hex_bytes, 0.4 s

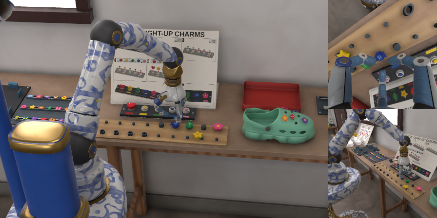R -16 1190 1629, -2 100 0, -36 0 93, 31, tips 0 -24 132, 21 12 133, -21 12 133. Base. Camera 1236, -3 58 82, 100 4 0

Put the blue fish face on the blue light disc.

7F47EF806800800800C73800800800800800800800800800800800800
